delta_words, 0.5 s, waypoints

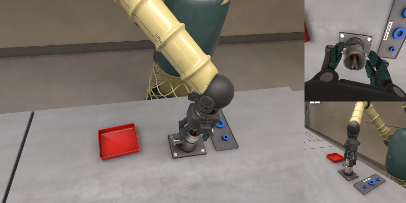R 165 535 251, 1 100 -1, 100 -1 -2, 69. Base. Camera 1498, 3 81 59, 100 -4 0

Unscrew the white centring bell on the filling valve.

R right 0 tipaway 1 cw 63 B500500500
